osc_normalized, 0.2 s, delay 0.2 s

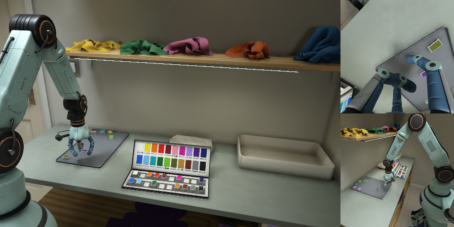R 402 10 878, -1 -1 -100, 90 44 -1, 46, tips 0 28 102, 28 16 147, -28 16 147. Base. Camera -494 -592 1476, 91 20 -36, 22 -98 2

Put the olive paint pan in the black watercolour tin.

[0.024, 0.212, -0.026, 0.000, -0.009, -0.149, 0.36, 0.000, 0.000, 0.000, 0.000, 0.000, 0.000, 0.000, 0.000, 0.000, 0.000, 0.000, 0.000]
